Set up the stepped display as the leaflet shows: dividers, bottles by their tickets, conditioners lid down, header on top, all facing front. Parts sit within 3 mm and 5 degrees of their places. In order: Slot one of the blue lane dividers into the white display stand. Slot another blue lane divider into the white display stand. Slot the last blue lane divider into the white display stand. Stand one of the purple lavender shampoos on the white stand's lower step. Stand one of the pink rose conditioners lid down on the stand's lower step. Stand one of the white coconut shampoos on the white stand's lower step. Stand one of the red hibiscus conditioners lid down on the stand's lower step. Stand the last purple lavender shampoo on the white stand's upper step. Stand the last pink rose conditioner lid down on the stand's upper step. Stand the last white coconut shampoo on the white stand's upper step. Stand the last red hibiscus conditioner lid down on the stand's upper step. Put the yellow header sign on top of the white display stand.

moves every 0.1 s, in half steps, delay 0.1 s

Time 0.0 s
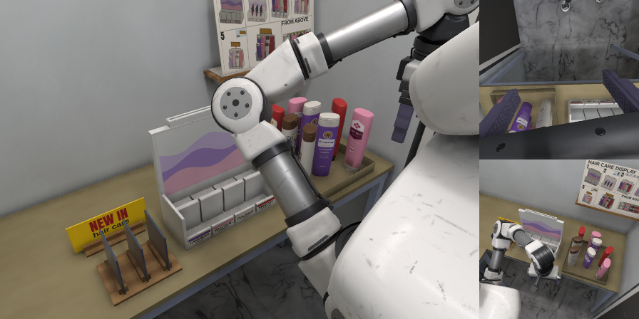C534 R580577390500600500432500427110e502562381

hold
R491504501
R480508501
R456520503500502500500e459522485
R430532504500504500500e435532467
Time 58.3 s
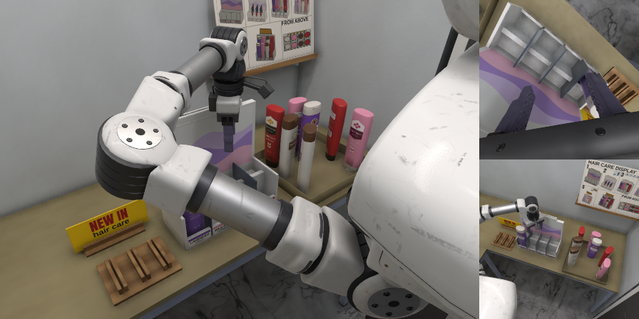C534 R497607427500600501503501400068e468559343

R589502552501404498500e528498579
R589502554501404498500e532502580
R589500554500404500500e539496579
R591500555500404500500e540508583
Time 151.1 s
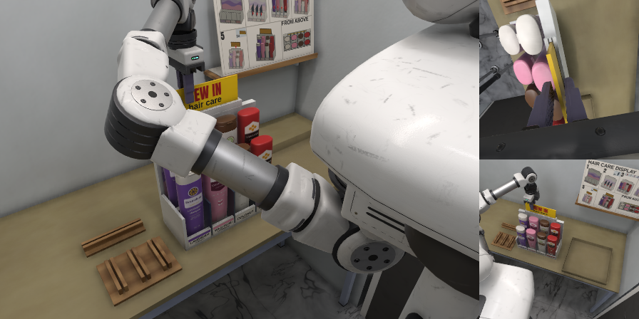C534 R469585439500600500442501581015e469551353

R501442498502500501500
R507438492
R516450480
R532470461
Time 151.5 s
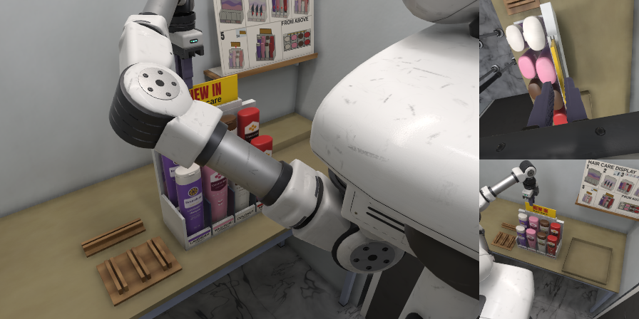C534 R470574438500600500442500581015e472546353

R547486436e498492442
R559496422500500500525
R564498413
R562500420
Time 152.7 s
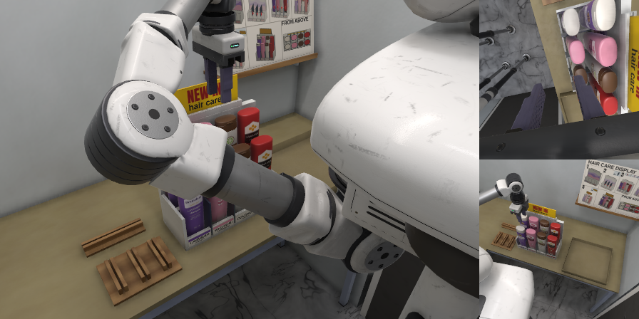C534 R490571411500600500442499581040e474544328

hold
hold
hold
hold
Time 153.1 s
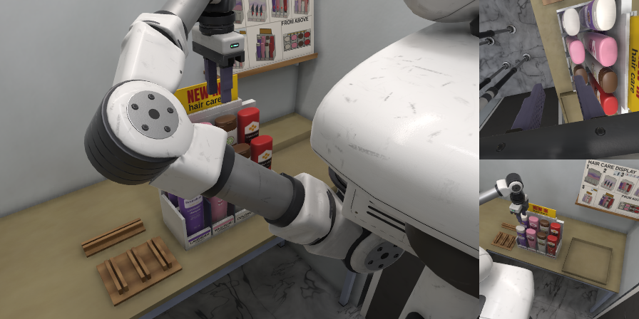C534 R490571411500600500442500581040e474544328

hold
hold
hold
hold
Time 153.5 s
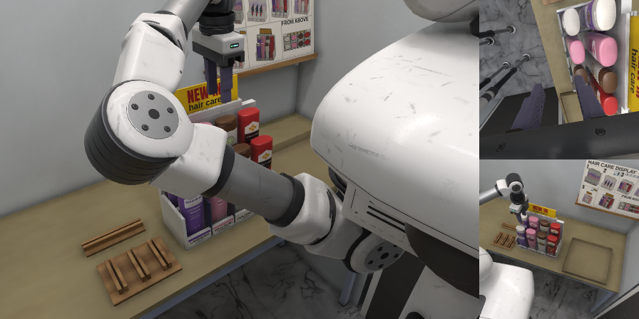C534 R490571411500600500442500581040e474544328

done
